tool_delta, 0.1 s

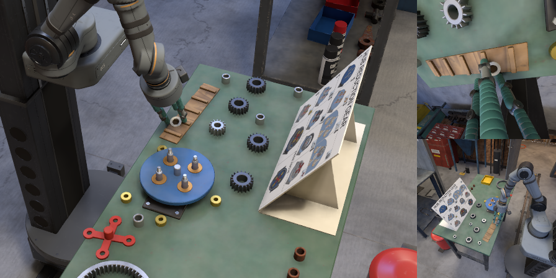R -57 1106 1237, 19 91 36, 3 36 -93, 39. Base. Camera 1135, 2 70 72, 100 -3 0

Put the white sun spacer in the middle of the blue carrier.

R502499492500500500489 B500500500
